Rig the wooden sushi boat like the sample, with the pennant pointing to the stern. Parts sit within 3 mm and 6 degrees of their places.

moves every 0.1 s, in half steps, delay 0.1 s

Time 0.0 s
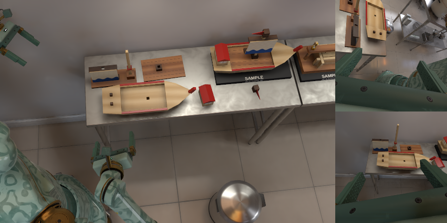C569 R464780332494552585594474522110e498806248 L383790417575557465484464408110e293805410

hold
B501498502
B504494506
B507489512
B511483518
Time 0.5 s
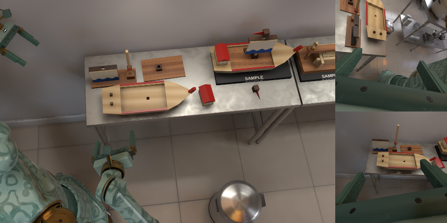C569 R466780333493552585593474524110e502806250 L383790417575557466486464408110e293805408

R502500498 B515478524
B519472529
B521468534
R502500500 L502498498 B524464538
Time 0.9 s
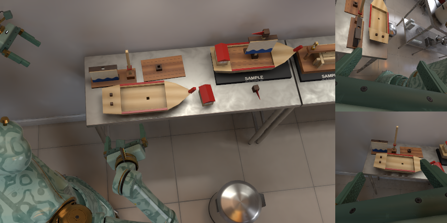C569 R475780339486552584591474532110e518806259 L386791416578557473494464407110e297805400

L500498498 B527461542
B529458545
B530457547
B531456548
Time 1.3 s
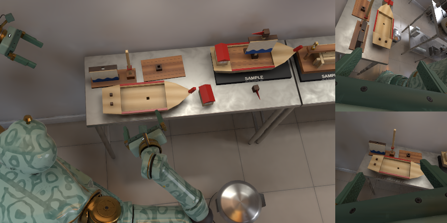C569 R489780351475552582586474543110e542806277 L391790416581557483506464407110e304805388

B532454550
B531454549
B531455548
B530456547
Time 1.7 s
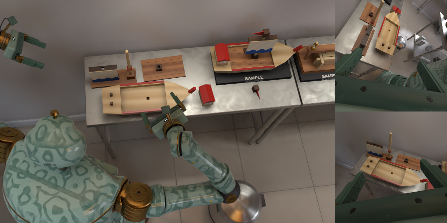C569 R503780366463552577579474556110e565806301 L395790415582557495520464409110e314805375

B529459545
B527461542
B524465537
B520469532
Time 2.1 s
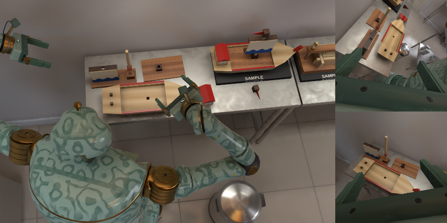C569 R512780381454552572571474565110e582806323 L400790416582557506531464412110e324805366

B517474528
B514479523
B511484517
B507489512
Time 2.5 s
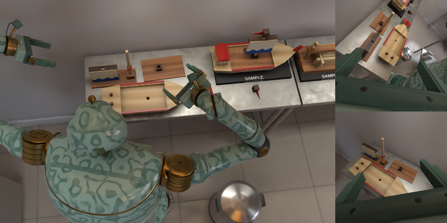C569 R517780389449552568567474570110e591806337 L402790417582557511537464414110e330805361

B503495506
hold
hold
hold
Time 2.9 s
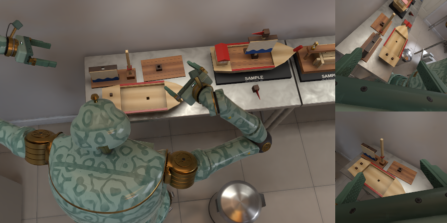C569 R517780390448552568566474571110e592806339 L402790416582557512538464415110e331805360

hold
hold
hold
R528512493496490496500
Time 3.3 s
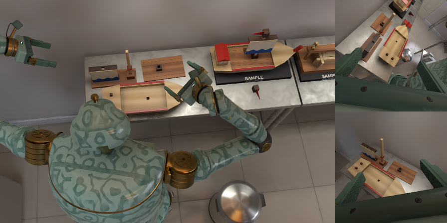C569 R517780390448552568566474571110e592806339 L402790416581557512538464415110e331805360

R558530490490480492500
R572552501488472488500
R569570517487468485500e508524450
R563584531485468485500
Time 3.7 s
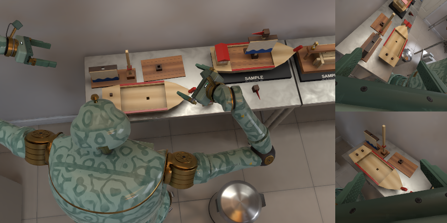C569 R530790390441561553549475584110e595811326 L402790416581557512538464415110e331805360

R559588534485468485500
R557590534485468485500
R553590532487468485500
R549592532487468483500
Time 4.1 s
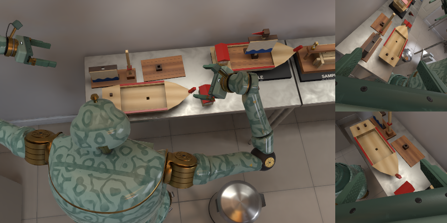C569 R542808398436571531525481595110e595811325 L402790416581557512538464415110e331805360

R547592532487468483500
R545594532485468483500
R541596530485468485500
R537598526487466485500
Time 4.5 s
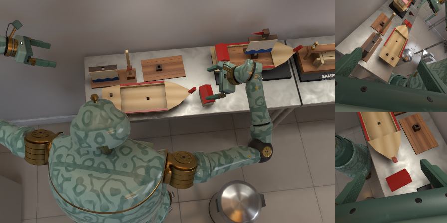C569 R552828405439579508500491600110e592811334 L402790416581557512538464415110e331805360

R531600519487466483500
R522586513489472486500
R514568507492480490500
R506538500496488494500
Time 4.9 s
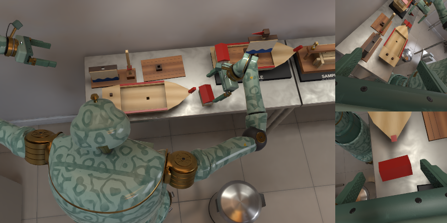C569 R557847409446584489479500598110e588812343 L402790416581557512538464415110e331805360

R502512498
hold
hold
hold
hold
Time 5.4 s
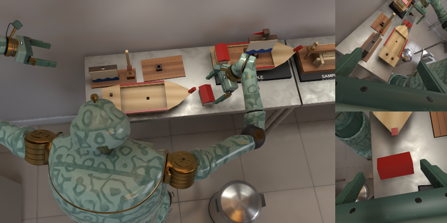C569 R558849408448584487477501597110e588812344 L402790416581557512538464415110e331805360

R490520504e492520504
R480538507502502500494
R478546503
R482540499502502498489
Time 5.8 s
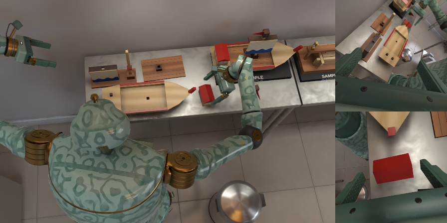C569 R555855410448584489478500598104e586816344 L402790416581557512538464415110e331805360

R486534495
R488526496500500500496
R492516498
R498508500500500500460
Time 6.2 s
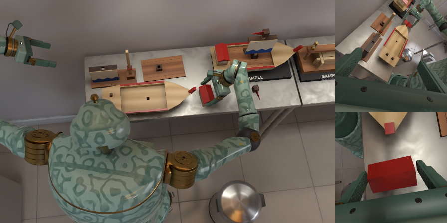C569 R552861409448585489479500598095e586820343 L402790416581557512538464415110e331805360

R500502500500500500460
R500502498500500500490
R500502498500500500490
R500502498500500500490
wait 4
R500492500
R500480502
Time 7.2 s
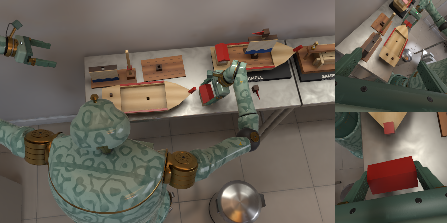C569 R552861409448585489479500598083e586820343 L402790416581557512538464415110e331805360

R500450510
R497426520500502500500
R493406530
R491398532500502500500
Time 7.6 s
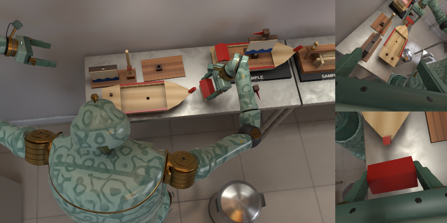C569 R552847413448585489480500598083e585813348 L402790416581557512538464415110e331805360

R483394531500502500500
R473398529500504500500
R453408522e476470539
R433420513e474480537
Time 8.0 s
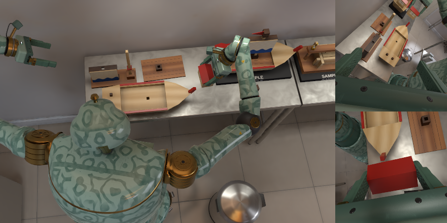C569 R544824419448585490481500598083e582803357 L402790416581557512538464415110e331805360

R414442503500502500500
R400462494
R392482486502502502500
R393496482502504504500
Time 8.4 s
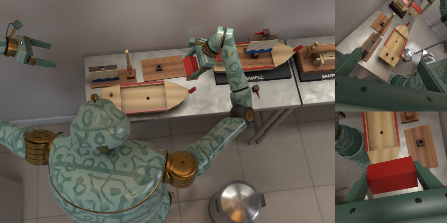C569 R526817418448585491482500598083e576804363 L402790416581557512538464415110e331805360

R393504478
R393508476500502502500e453542528
R393512476e447542530
R395516476500502502500e447540528
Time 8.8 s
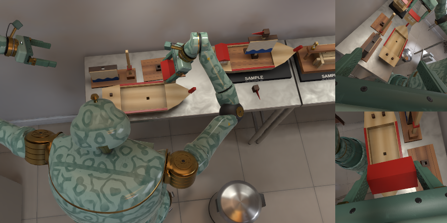C569 R500820413448585492484500599083e567812369 L402790416581557512538464415110e331805360

R395518474e443538526
R399518474500502502500e441534524
R397520472500502500500e435534523
R399524472500504500500
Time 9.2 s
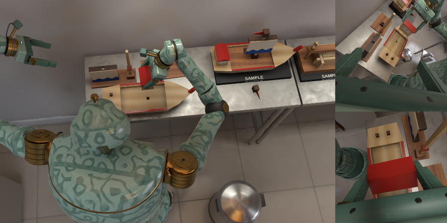C569 R480824408448585492486500599083e554820375 L402790416581557512538464415110e331805360

R399526474
R399526474
R399530472500502502500
R403534472
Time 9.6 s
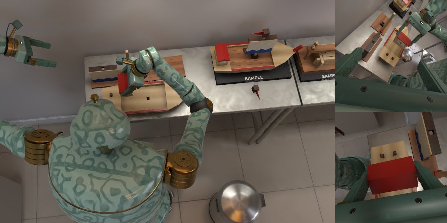C569 R459830403447585493488501599083e539826378 L402790416581557512538464415110e331805360

R423540477
R447542484500502500500e470520495
R474528493
hold
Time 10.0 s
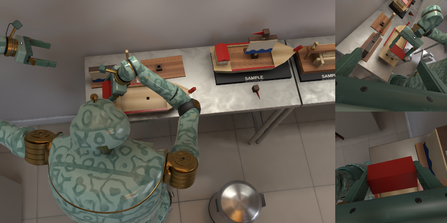C569 R446838400447585493489501599083e531829378 L402790416581557512538464415110e331805360

hold
hold
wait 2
R504508498
R506518498500500498500
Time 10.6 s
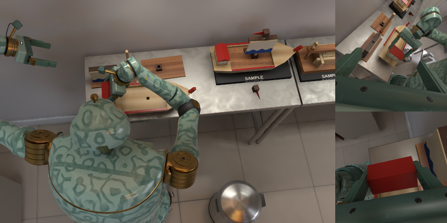C569 R447839400447585493489501599083e532830377 L402790416581557512538464415110e331805360

R504524498
R500526498e512502496
R500526498
R502522498
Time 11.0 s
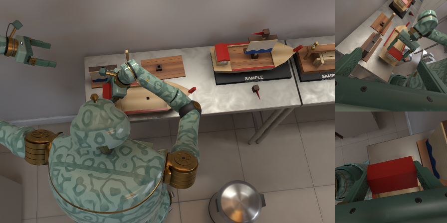C569 R447844400448585493489501599083e534831376 L402790416581557512538464415110e331805360

R502520498
R500520498
hold
hold
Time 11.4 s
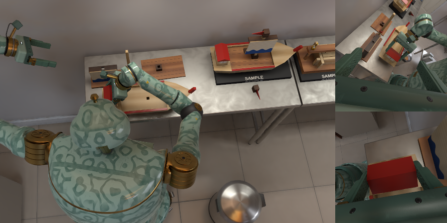C569 R447848399448585493489501599083e534833375 L402790416581557512538464415110e331805360

hold
R500504498500500500521
hold
hold
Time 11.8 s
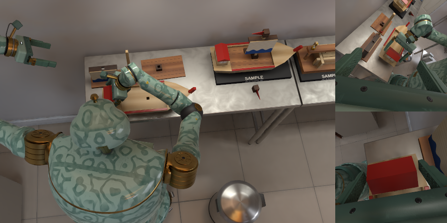C569 R447849399448585493489501599104e534833375 L402790416581557512538464415110e331805360

hold
R510484502
R530460505
R552440512500498502495
